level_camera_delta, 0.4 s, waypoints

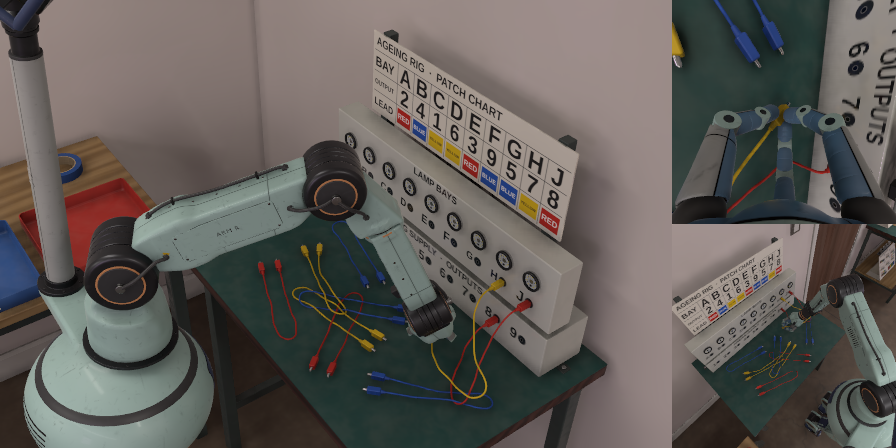R 204 1290 1267, 16 77 62, 93 -33 16, 9, tips 0 -15 145, 7 4 144, -11 8 146. Base. Camera 2090, 0 63 78, 100 0 0

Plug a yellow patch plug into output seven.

R496492496502502500491t500504498i498499500m503495498
